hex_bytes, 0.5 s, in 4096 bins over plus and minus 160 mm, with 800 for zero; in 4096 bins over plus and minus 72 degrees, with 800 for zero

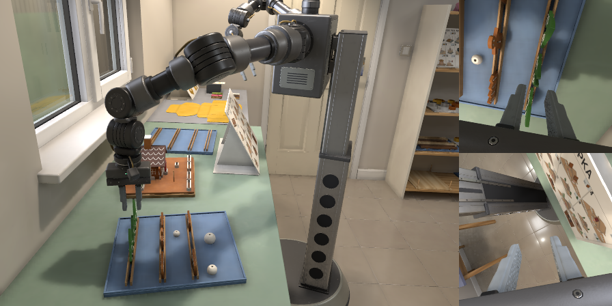R 104 294 1667, 38 84 -38, -83 49 26, 40. L -251 512 845, 0 100 -1, -99 0 -17, 27. Base. Camera 636, 1 38 92, 100 -3 0

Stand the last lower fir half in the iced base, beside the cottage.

800800800800800800A3484C804830800800800C21800800800
